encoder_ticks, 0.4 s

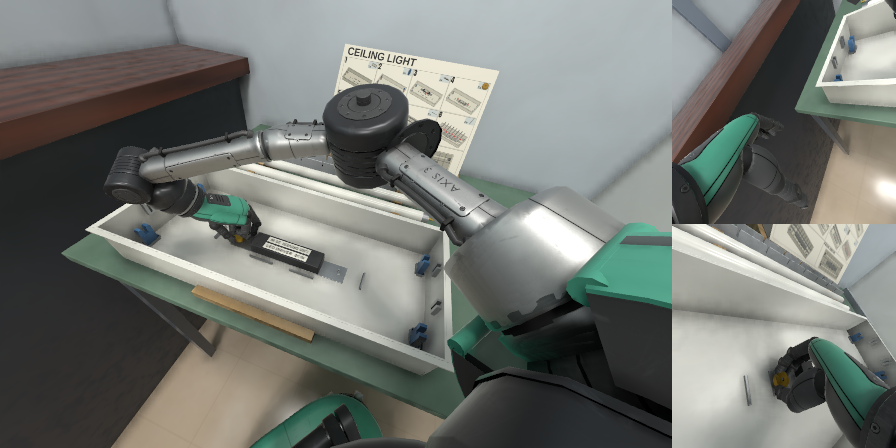R joints 105 7 -109 72 84 -107 154, 537 -62 22, -1 0 -100, -1 -100 0, 14, tips 12 33 123, 25 61 124, 5 64 125, -10 43 56, -22 42 51. L joints 30 45 3 132 46 -105 27, 461 285 141, 0 0 -100, -100 0 0, 96, tips 15 12 123, 21 -106 124, 4 -106 125, -13 -107 122, -28 -104 102. Torso joints 198. Base. Head -32 37. Camera 153 -45 426, 56 -42 -72, -52 -85 10
3240,2123,807,2869,3006,825,3796,14,12,33,123,25,61,124,5,64,125,-10,43,56,-22,42,51,2385,2562,2085,3551,2566,857,2360,96,15,12,123,21,-106,124,4,-106,125,-13,-107,122,-28,-104,102,198,0,0,2048,1688,2470

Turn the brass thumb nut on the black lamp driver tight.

3240,2123,810,2869,3009,821,3802,11,12,32,123,25,62,125,7,65,125,-10,43,56,-22,42,51,2385,2562,2086,3551,2567,857,2360,96,15,12,123,21,-106,124,4,-106,125,-13,-107,122,-28,-104,102,198,0,0,2048,1689,2471
